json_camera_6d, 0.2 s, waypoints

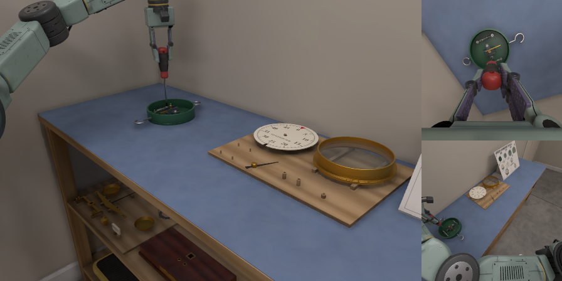R -157 -279 1159, 3 90 43, -94 17 -29, 31. Base. Camera 444, -3 -90 -42
{"arm": {"position": [-0.157, -0.279, 1.159], "rotation": [0.335, 0.394, -0.856, -0.942, 0.167, -0.291], "gripper": 0.031}, "base": [0.000, 0.000, 0.000]}

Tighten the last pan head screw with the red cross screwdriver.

{"arm": {"position": [-0.156, -0.280, 1.160], "rotation": [0.750, 0.260, -0.608, -0.661, 0.339, -0.670], "gripper": 0.022}, "base": [0.000, 0.000, 0.000]}
